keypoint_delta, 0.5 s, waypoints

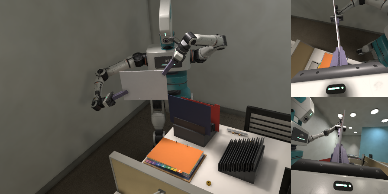R -210 755 1410, 89 -43 -15, -17 -1 -99, 3. L 50 624 1366, -61 79 10, 17 0 99, 3. Base. Camera 1891, -5 50 87, 99 11 0

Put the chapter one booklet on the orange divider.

R500498500499501496501501505 L500498500502500517496500483 B500500500
